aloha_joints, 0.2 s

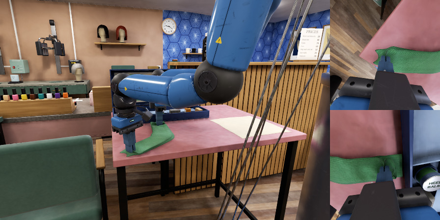R joints -5 14 75 0 -89 -38, 516 -179 18, 0 0 -100, 68 -74 0, 3. L joints -12 6 84 4 -91 -2, 463 116 18, -1 -7 -100, -24 -97 7, 2. Torso joints 767. Base. Camera 67 591 309, 46 -85 -25, -88 -47 0
[-0.216, 0.112, 1.469, 0.071, -1.580, -0.027, 0.02, -0.084, 0.238, 1.305, 0.000, -1.545, -0.660, 0.03, 0.767, 0.000, 0.000, 0.000]

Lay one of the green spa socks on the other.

[-0.210, 0.111, 1.470, 0.071, -1.580, -0.032, 0.41, -0.079, 0.239, 1.301, 0.000, -1.542, -0.665, 0.28, 0.767, 0.000, 0.000, 0.000]
